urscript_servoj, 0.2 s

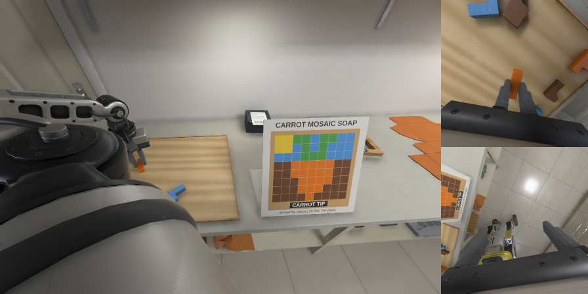R joints -17 136 40 104 -45 91 -142, 365 -255 393, 0 0 -100, 0 -100 0, 110. L joints 75 130 -102 119 -93 65 -118, 130 533 87, 1 0 -100, -96 29 -1, 18. Torso joints 480. Base. Head 49 42. Camera 95 63 500, 49 56 -67, 75 -66 0
servoj([-0.3025, 2.3665, 0.6961, 1.8218, -0.7814, 1.5945, -2.4752]) # right
rq_move(0) # right
servoj([1.3169, 2.2773, -1.7716, 2.0821, -1.6184, 1.1406, -2.0663]) # left
rq_move(213) # left
set_torso([0.480])
set_base([0.000, 0.000, 0.0000])
set_head([0.8502, 0.7343])

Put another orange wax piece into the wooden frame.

servoj([-0.3015, 2.3659, 0.6964, 1.8213, -0.7807, 1.5961, -2.4756]) # right
servoj([1.3165, 2.1613, -1.7139, 2.0308, -1.5975, 1.1878, -1.6457]) # left
rq_move(255) # left
set_base([0.000, 0.000, -0.0001])
set_head([0.8486, 0.7344])
